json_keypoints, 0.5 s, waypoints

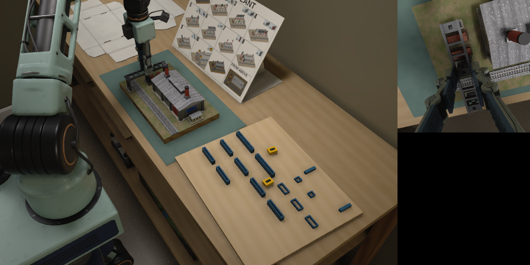R 434 441 95, 0 0 -100, -2 -100 0, 25. Base. Camera 22 -524 871, 37 58 -73, 83 -55 -2
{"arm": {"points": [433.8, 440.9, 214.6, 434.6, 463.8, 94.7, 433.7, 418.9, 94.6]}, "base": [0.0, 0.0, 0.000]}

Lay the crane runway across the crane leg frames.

{"arm": {"points": [432.7, 439.8, 213.5, 433.8, 470.3, 93.7, 432.5, 410.4, 93.4]}}
